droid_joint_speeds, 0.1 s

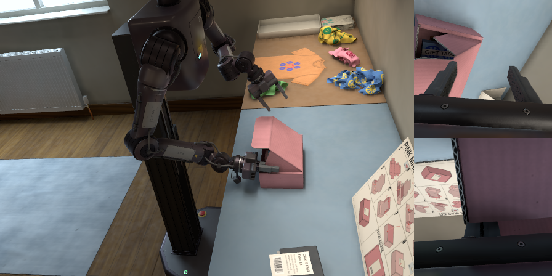R joints -26 14 -43 83 48 22 19, 372 -115 92, 99 1 -14, -1 100 0, 2. L joints 11 41 -71 134 71 -82 -68, 369 121 238, 52 -2 -85, 82 28 49, 72. Torso joints 856. Base. Camera 488 -1231 1022, -25 79 -56, 97 20 -16

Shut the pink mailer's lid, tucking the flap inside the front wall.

[0.00, -0.01, 0.00, -0.01, 0.00, 0.01, 0.00, 1.00, 0.43, -0.06, -0.21, -0.08, -0.74, -0.50, 0.73, 0.34, 0.003, 0.000, 0.000, 0.00]
